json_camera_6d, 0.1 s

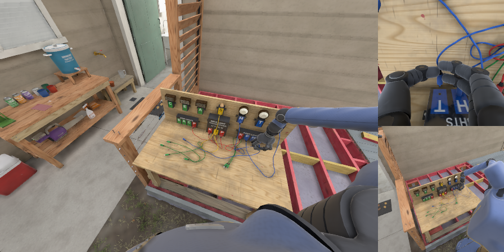R 552 179 1000, 2 65 76, -93 -27 26, 0, tips 0 -14 159, 15 3 160, -15 12 160. Camera 911, -1 -70 -72
{"arm": {"position": [0.552, 0.179, 1.000], "rotation": [-0.375, 0.704, -0.603, -0.927, -0.274, 0.256], "gripper": 0.000, "thumb": [0.000, -0.014, 0.159], "index": [0.015, 0.003, 0.160], "middle": [-0.015, 0.012, 0.160]}}

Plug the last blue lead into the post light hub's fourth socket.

{"arm": {"position": [0.554, 0.176, 1.003], "rotation": [-0.375, 0.704, -0.603, -0.927, -0.274, 0.256], "gripper": 0.000, "thumb": [0.000, -0.001, 0.150], "index": [0.015, -0.006, 0.154], "middle": [-0.015, 0.000, 0.154]}}
